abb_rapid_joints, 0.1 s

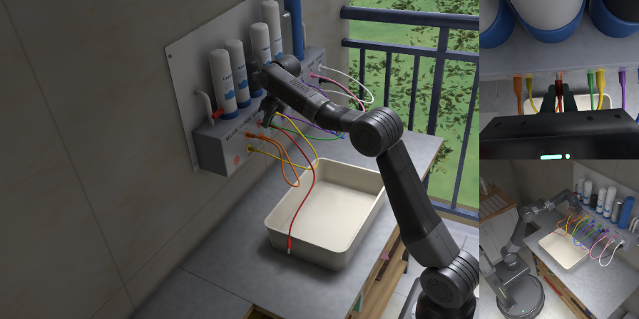R joints 13 41 32 5 85 -13, 717 -201 1187, 38 0 -92, 1 -100 0, 12. Torso joints 403. Base. Camera -32 890 1992, 52 -63 -58, -82 -55 -13
MoveAbsJ [13.3,40.6,32.4,5.3,85.1,-13.0], vmax, fine, tool0;
g_MoveTo 12.5;
Set_torso [403.2];
Set_base [0.0,0.0,0.0];

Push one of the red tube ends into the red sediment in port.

MoveAbsJ [13.2,41.1,31.7,5.3,84.4,-12.8], vmax, fine, tool0;
g_MoveTo 0.0;
Set_base [0.1,-0.1,0.0];
